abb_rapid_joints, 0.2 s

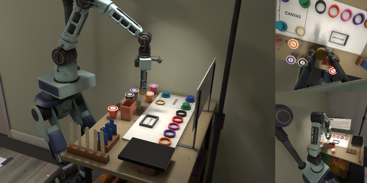R joints -12 23 15 105 -7 54 -16, 456 192 160, 0 -1 -100, 73 -68 0, 43. Torso joints 328. Base. Camera 1317 -922 775, -57 71 -41, 77 64 2
MoveAbsJ [-12.3,23.0,14.9,104.5,-7.5,53.8,-16.4], vmax, fine, tool0;
g_MoveTo 42.5;
Set_torso [328.2];
Set_base [0.0,0.0,0.0];

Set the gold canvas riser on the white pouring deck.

MoveAbsJ [-17.8,27.6,15.4,99.3,-8.7,54.4,-10.3], vmax, fine, tool0;
g_MoveTo 33.4;
Set_base [-0.1,0.0,0.0];
